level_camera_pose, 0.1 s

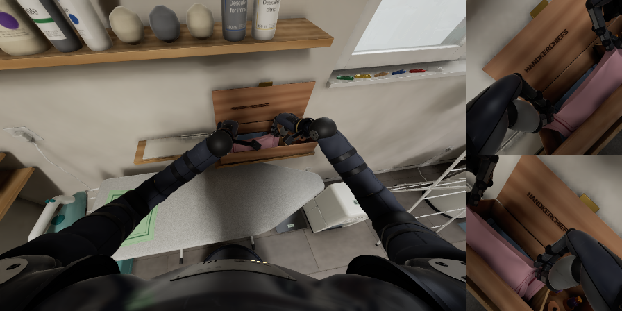R 178 487 470, -15 95 28, -44 -32 84, 0, tips 15 36 124, 24 48 125, 6 45 124, -10 43 56, -22 42 51. L 1 486 435, 5 95 31, -14 31 -94, 0, tips 15 -36 125, 23 -48 125, 6 -47 126, -10 -43 56, -22 -42 51. Base. Head 0 54. Camera 1602, 0 81 58, 100 0 0
R544622367485595528456468584000t500500500i500500500m500500500r500500500l500500500 L500622359505595531486531406000t500500500i500500500m500500500r500500500l500500500 B500500500 E500500

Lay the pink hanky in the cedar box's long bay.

R544624370485595528456468584000t501508497i498494498m500498499 L500624362t501487496i499505498m499506497l501501500
